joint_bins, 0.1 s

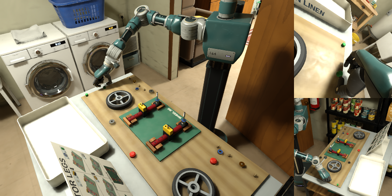R joints 78 107 -101 103 55 -41 57, 363 -594 25, 0 0 -100, 77 -64 0, 19, tips 17 23 106, 17 70 107, 7 43 74, -10 40 66, -21 40 60. Torso joints 684. Base. Camera 1060 118 703, -67 -39 -64, -47 88 -5

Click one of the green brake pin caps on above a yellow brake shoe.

127 127 126 127 125 130 131 38 128 128 128 128 127 128 128 128 128 128 128 128 128 128 128 128 128 128 128
